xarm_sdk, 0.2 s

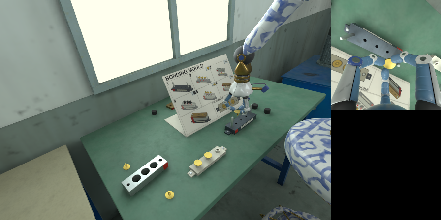R 444 57 910, -2 0 -100, -10 100 0, 21, tips 0 -10 133, 20 9 133, -21 10 133. Base. Camera 3 649 1375, 76 -39 -52, -51 -85 -12
arm.set_servo_cartesian([443.9, 56.7, 910.4, -179.9, -1.1, -174.5])
arm.set_gripper_position(127)
arm.move_thumb(0.0, -10.4, 132.9)
arm.move_index(19.6, 9.5, 132.5)
arm.move_middle(-21.2, 10.4, 132.6)
base.move(0.0, 0.0, 0.0)

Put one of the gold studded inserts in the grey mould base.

arm.set_servo_cartesian([446.0, 55.1, 901.0, -179.7, -0.6, -174.4])
arm.set_gripper_position(39)
arm.move_thumb(0.0, -3.6, 128.2)
arm.move_index(9.2, 5.7, 127.3)
arm.move_middle(-8.6, 3.9, 123.8)
